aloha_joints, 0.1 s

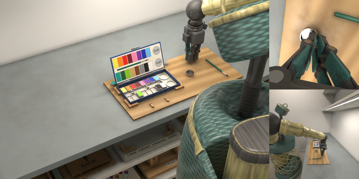R joints 127 31 48 107 -63 -65 -48, 716 -115 800, 0 -1 -100, -96 -27 0, 5. Torso joints 418. Camera -638 466 1827, 75 -18 -64, -23 -97 -1
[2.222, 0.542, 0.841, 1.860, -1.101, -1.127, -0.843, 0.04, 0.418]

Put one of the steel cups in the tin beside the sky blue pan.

[2.235, 0.549, 0.859, 1.856, -1.089, -1.155, -0.848, 0.00, 0.417]
